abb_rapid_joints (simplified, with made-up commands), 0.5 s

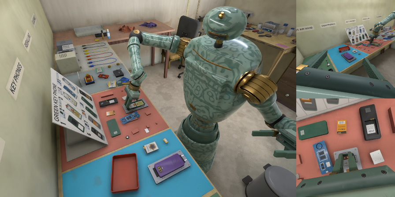R joints 114 40 -119 117 -137 75 65, 528 -180 35, 41 -1 -91, -3 -100 0, 16. L joints -31 10 88 136 -74 97 -105, 218 403 209, 86 -51 -7, -49 -77 -40, 110. Torso joints 263. Base. Camera 719 467 675, -35 -66 -66, -89 46 0
T_ROB_R: MoveAbsJ [114.4,40.4,-118.9,116.5,-137.0,74.8,65.4], v10, fine, tool0;
T_ROB_R: g_MoveTo 15.5;
T_ROB_L: MoveAbsJ [-31.2,9.8,88.2,136.1,-74.3,96.9,-104.6], v10, fine, tool0;
T_ROB_L: g_MoveTo 110.0;
Set_torso [262.6];
Set_base [0.0,0.0,0.0];

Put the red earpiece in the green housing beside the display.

T_ROB_R: MoveAbsJ [113.3,39.9,-119.0,115.7,-137.7,74.6,66.3], v20, fine, tool0;
T_ROB_R: g_MoveTo 13.5;
